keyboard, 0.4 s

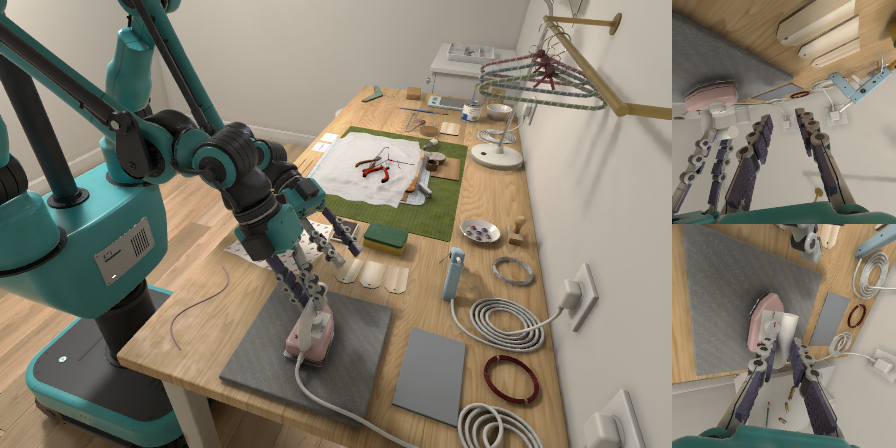R -25 464 429, 44 89 -14, 84 -46 -28, 20. L 34 474 558, 64 44 -63, 70 0 71, 36. Camera 579, 2 59 81, 100 -4 0

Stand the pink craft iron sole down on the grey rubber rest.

R> r17 x20
